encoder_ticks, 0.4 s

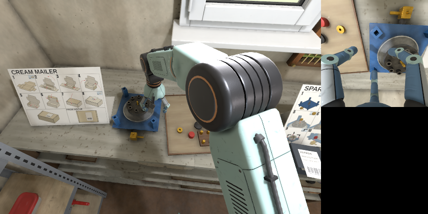R joints -42 43 76 -5 56 -31, 444 404 961, 1 0 -100, 24 97 0, 79, tips 0 -53 147, 39 22 147, -39 22 147. Torso joints 302. Base. Camera 40 234 1545, 56 20 -81, 33 -94 0
1571,2541,2914,1991,2684,1691,79,0,-53,147,39,22,147,-39,22,147,302,0,0,2048

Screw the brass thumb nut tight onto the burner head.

1605,2492,3018,1996,2631,1388,50,0,-36,147,28,16,147,-27,16,147,302,0,0,2048
